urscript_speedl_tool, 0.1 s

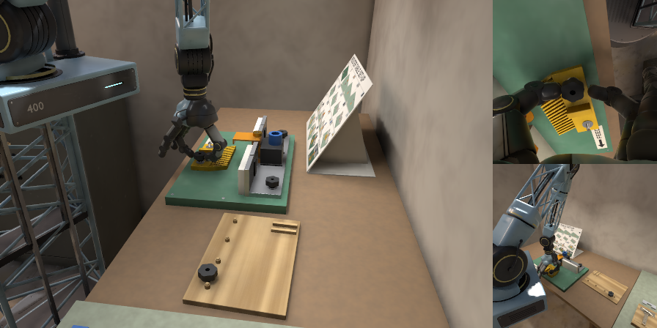R -136 466 1003, 0 100 0, -88 0 48, 38, tips 0 -32 158, 30 110 168, 0 30 160, -30 112 167. Base. Camera 518, 0 44 90, 100 1 0

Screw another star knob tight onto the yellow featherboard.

speedl(in_tool([0.087, 0.039, -0.002, 0.00, 0.00, 0.00]), a=5)
rq_move(191)
set_thumb([0.000, 0.009, -0.001])
set_index([0.000, 0.032, -0.026])
set_middle([0.000, 0.000, 0.000])
set_ring([0.000, 0.028, -0.021])
set_base([0.000, 0.000, 0.00])
